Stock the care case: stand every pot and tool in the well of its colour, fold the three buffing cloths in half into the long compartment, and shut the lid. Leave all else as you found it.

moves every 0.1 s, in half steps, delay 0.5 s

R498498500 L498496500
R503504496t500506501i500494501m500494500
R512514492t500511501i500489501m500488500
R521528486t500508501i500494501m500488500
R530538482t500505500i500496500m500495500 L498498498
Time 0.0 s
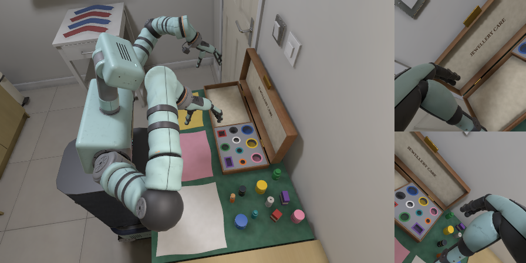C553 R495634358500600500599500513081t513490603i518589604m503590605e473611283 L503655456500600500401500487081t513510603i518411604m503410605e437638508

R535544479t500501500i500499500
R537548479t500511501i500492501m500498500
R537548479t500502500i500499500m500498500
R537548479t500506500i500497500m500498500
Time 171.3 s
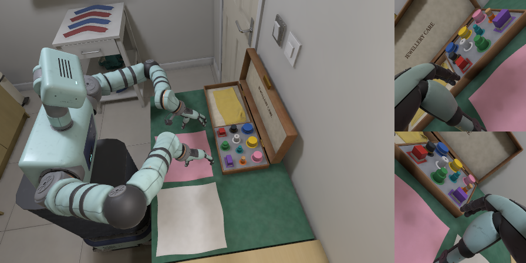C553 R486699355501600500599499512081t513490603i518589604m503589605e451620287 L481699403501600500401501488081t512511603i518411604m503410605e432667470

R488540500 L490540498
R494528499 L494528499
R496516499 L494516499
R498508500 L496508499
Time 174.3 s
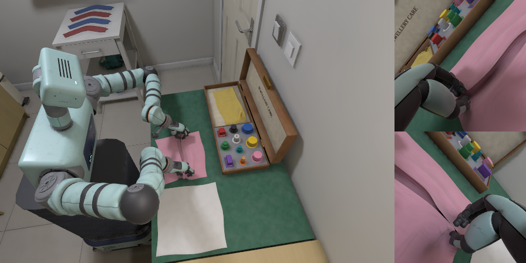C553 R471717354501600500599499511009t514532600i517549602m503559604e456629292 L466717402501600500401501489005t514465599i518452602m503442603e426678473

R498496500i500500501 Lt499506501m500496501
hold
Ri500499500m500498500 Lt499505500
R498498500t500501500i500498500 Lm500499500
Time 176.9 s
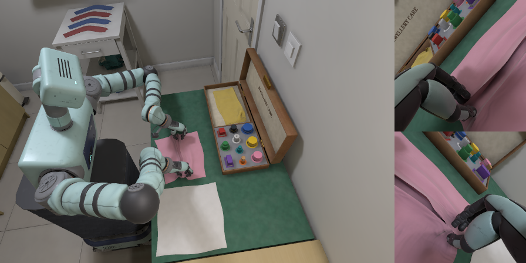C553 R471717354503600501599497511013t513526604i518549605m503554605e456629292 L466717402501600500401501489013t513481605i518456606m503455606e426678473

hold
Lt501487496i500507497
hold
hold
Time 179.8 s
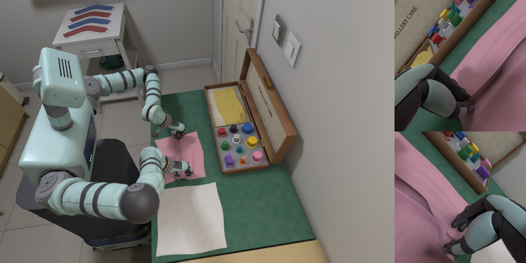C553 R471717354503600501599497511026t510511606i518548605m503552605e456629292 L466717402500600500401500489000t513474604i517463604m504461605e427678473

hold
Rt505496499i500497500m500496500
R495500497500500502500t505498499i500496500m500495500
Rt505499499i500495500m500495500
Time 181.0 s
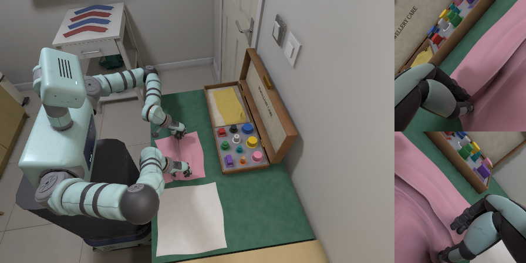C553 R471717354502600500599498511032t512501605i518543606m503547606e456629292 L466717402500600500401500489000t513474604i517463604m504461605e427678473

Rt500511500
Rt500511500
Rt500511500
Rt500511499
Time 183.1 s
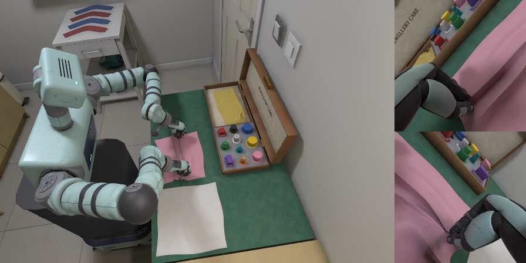C553 R470715354502600501599498511000t511527604i515537603m503543604e455627291 L466714402500600500401500489000t513474604i517463604m504461605e427676473

hold
hold
hold
hold
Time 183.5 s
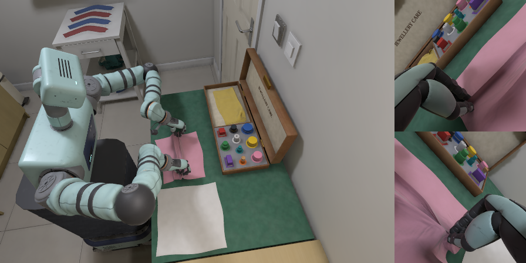C553 R470712354502600500599498511000t511527604i515537603m503543604e454626290 L466712402500600500401500489000t512474604i517463604m504461605e428674473

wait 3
R498488500 L498488500
R500478500 L500478500
R502468500500500502500 L500470500
R502462498 L500462498
R504458499500498500500 L500458498500498500500
R504458501 L502456500
R506456501500498502500 L502456500
R506456501 L504458501
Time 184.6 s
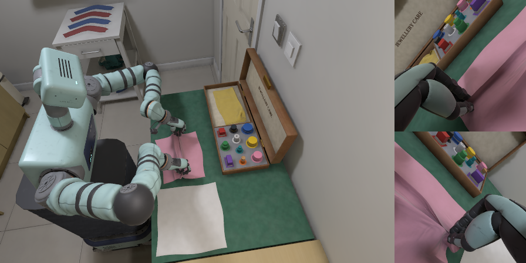C553 R471710354502600500599498511000t511527604i515537603m503543604e453624290 L466710402500600500401500489000t512474604i517463604m504461605e428672473

R506456499 L504456501
R506456499 L504456501
R506456501 L506456501
R508458502 L508458502
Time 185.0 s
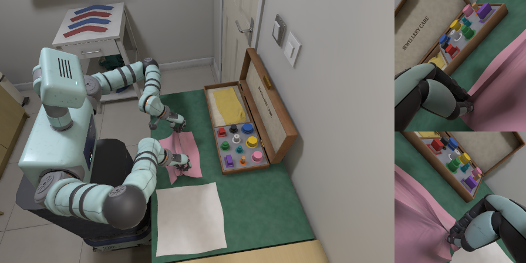C553 R472702354501600500599499512000t511527604i515537603m503543604e450619287 L466702402500600499401500488000t512474604i517463604m504461605e430666473

R508458502 L508458502e503482495
R508456502 L508456500e506484491
R508456500 L506456499
R508458500 L506458501
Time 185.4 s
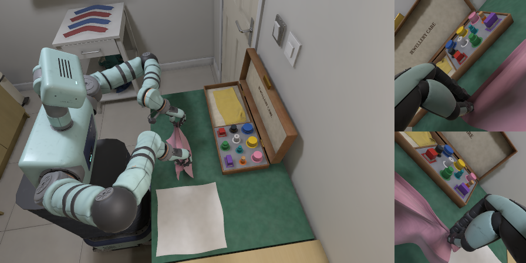C553 R474693354500600500599500513000t511527604i515537603m503543604e446615284 L468693402500600499401500488000t512474604i517463604m504461605e431659473

R506462501 L506462501
R506466501 L504468501
R504474501 L504474501
R502480500 L502480500
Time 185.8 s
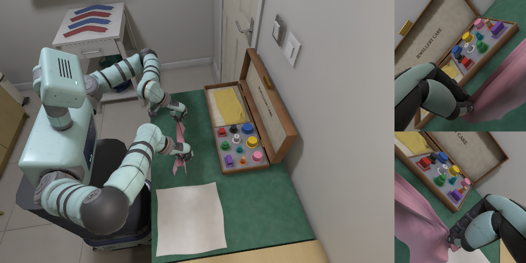C553 R476684355500600500599500513000t511527604i515537603m503543604e443611282 L470684403500600500401500488000t512474604i517463604m504461605e431653472

hold
hold
R498498500
hold
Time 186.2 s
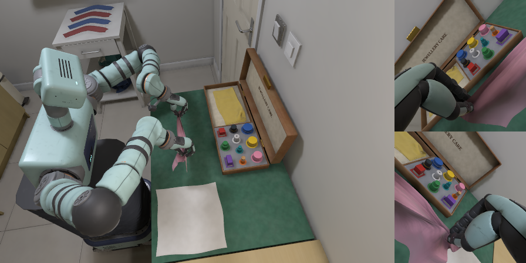C553 R478676355500600500599500513000t511527604i515537603m503543604e441609281 L471676403500600500401500488000t512474604i517463604m504461605e431648472

hold
hold
hold
L498496500
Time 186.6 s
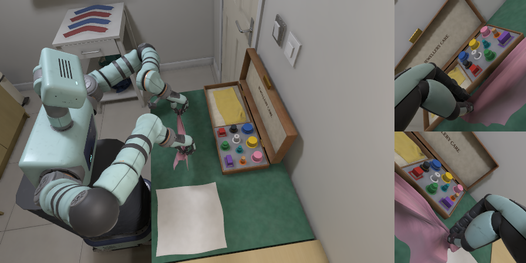C553 R478674355500600500599500513000t511527604i515537603m503543604e440608281 L472674403500600500401500488000t512474604i517463604m504461605e431646471

hold
hold
hold
hold
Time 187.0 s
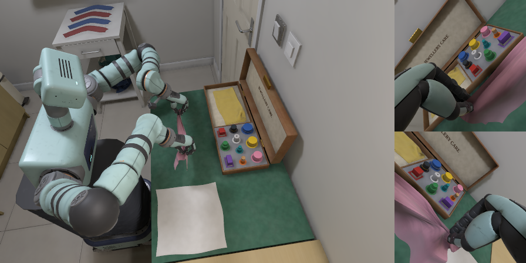C553 R478674355500600500599500513000t511527604i515537603m503543604e440608281 L472674403500600500401500488000t512474604i517463604m504461605e431647471

hold
hold
hold
hold
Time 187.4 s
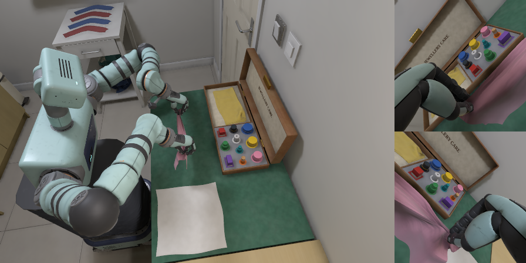C553 R478674355500600500599500513000t511527604i515537603m503543604e440608281 L472674403500600500401500488000t512474604i517463604m504461605e431646471

hold
hold
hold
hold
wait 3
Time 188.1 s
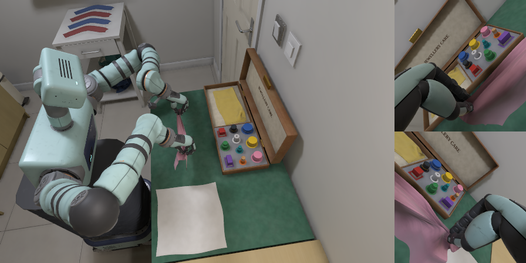C553 R478674355500600500599500513000t511527604i515537603m503543604e440608281 L472674403500600500401500488000t512473604i517463604m504461605e431646471

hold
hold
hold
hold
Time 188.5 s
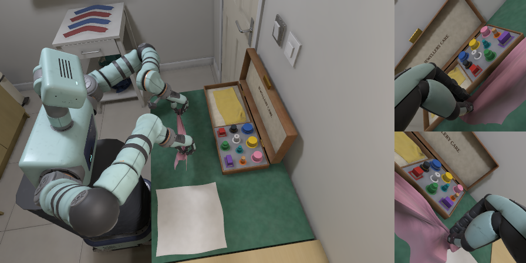C553 R478674355500600500599500513000t511527604i515537603m503543604e440608281 L472674403500600500401500488000t512473604i517463604m504461605e431646471

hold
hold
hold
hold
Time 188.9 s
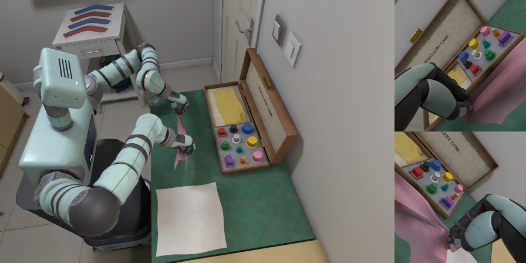C553 R478674355500600500599500513000t511527604i515537603m503543604e440608281 L472674403500600500401500488000t512473604i517463604m504461605e431646471

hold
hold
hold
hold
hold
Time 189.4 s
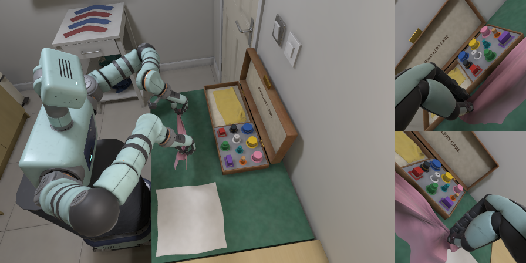C553 R478674355500600500599500513000t511527604i515537603m503543604e440608281 L472674403500600500401500488000t512473604i517463604m504461605e431646471

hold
B500503500
B500512500
B500524500
B500536500
B500546500
B500554500
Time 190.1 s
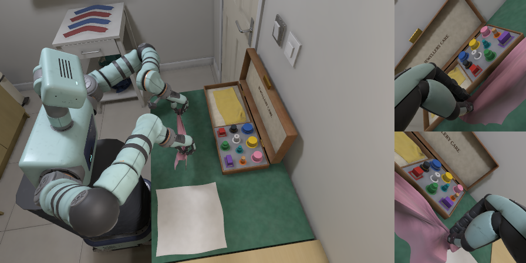C553 R478674355500600500599500513000t511527604i515537603m503543604e440608281 L472674403500600500401500488000t512473604i517463604m504461605e431646471

B500559500
B500562500
B500562500
B500559501
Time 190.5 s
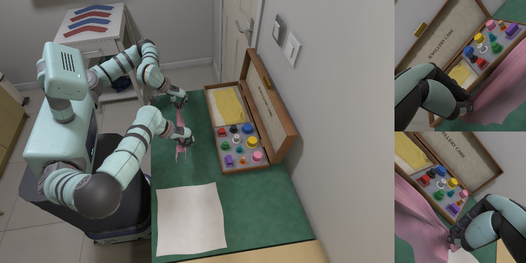C553 R477674367500600500599500513000t511527604i515537603m503543604e439608291 L471674415500600500401500488000t512473604i517463604m504461605e430647481

B500554501
B500547500
B500536500
B500524500
